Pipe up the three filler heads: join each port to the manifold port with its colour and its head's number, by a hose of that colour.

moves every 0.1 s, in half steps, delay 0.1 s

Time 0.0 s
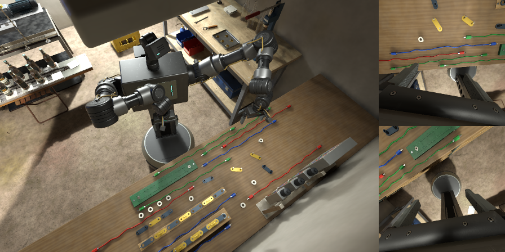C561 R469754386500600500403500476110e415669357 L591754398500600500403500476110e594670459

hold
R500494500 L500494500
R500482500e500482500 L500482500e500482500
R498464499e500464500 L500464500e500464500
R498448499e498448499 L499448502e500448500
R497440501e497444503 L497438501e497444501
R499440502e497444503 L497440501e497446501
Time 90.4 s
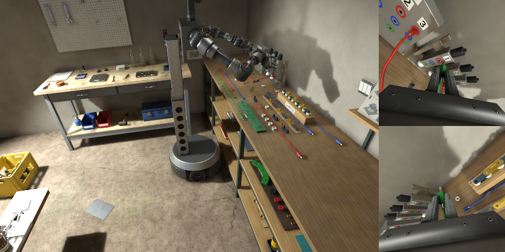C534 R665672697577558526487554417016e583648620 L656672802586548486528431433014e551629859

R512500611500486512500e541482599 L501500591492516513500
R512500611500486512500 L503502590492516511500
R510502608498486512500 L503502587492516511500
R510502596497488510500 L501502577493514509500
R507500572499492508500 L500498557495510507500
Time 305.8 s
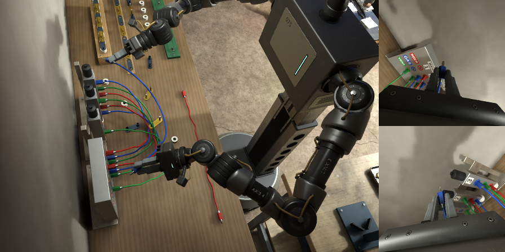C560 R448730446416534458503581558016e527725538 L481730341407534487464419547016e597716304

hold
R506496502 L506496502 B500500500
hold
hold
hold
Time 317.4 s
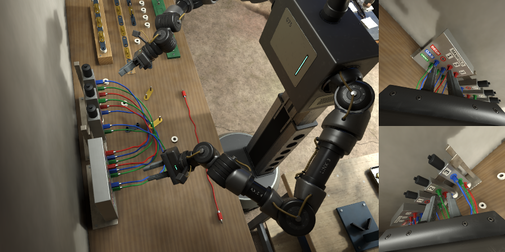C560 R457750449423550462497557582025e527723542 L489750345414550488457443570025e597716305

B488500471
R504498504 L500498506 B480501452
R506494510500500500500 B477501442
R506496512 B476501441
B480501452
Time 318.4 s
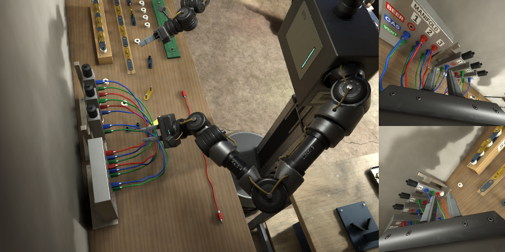C560 R474750489416551479514557581025e562723565 L483750380414550506472443578025e580717319

hold
hold
hold
hold
hold
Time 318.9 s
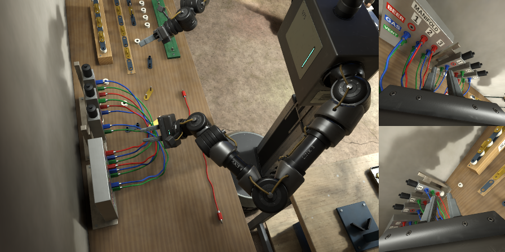C560 R474750490416551479514557581025e561723565 L484750381414550506472443578025e580717319

hold
hold
R510514498500506498500 L516514484500490498500
R516532492502514498503 L531532465500478494500
R522550484504520496500 L545550447500466492500
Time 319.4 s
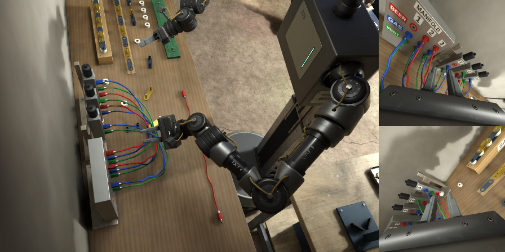C560 R475751489416551481516557581025e561724565 L485751379414551503469444577025e580717319

R526556482506522496500 L549554441500462492500
R528556482504524496500 L553560439500460490500e524530500
R530558485504524496500 L555558439500460490500
R530558485504524496500 L555558441500458490500
R530556487504524494503 L557558441500458490500
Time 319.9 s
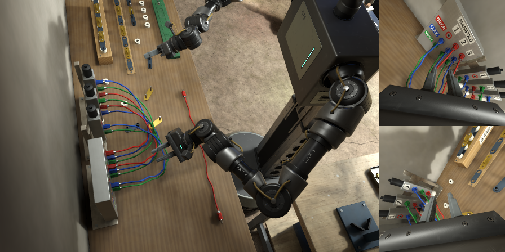C560 R481764485416554498532553578028e561730557 L496764365421557478444447563025e586723318

R534556483504524494500 L561560441500458488500
R540556483506524492500 L565558441500460486500
R546556483506524492500 L571558443500460486500
R550556483506524490500 L575556447500462486500
R554556483506522490500 L579554451500462484500
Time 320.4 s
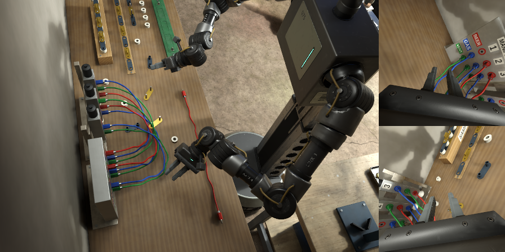C560 R489777482421559516550548572031e556732547 L511778352438565455421453541025e597738322

R558554483506522488500 L583554451500462482500
R564554485506522486500 L589556452500462480500
R568552485504522484500 L591554454500462480500
R574552485504522484500 L595552456500464480500e556540525
R576550483504522482500 L597550460500464480500e558536525
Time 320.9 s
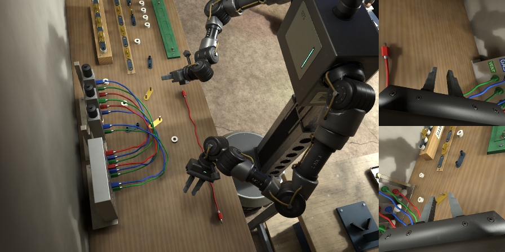C560 R503790478432566531567539564031e558739536 L531791340465572440407466514025e611749327

R578548483506522482500 L599550460500464478500e556532523
R578550483506520482500 L599550462502464478500
R576548485506520482500 L597548462502466478500
R572544487506518484500 L591544466502468480500
R558534489504516486500 L574534475500474484500
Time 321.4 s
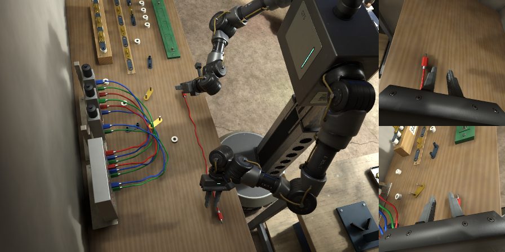C560 R521802474448573544581526552031e565749526 L554802331495576435402483487025e624756332

R540524491502510492500 L550522483500482488500
R520512496 L526510492
R506504498500502498500
R500500500
hold
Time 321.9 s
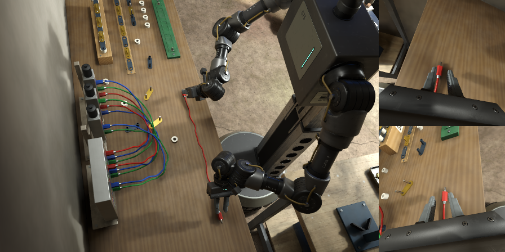C560 R528806473455575548585521547031e569753521 L563806328507576436403490477025e630758333

hold
L500500500
hold
L500500498
hold
hold
L500500500
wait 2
R492520508506500492500 L502520494502498490500
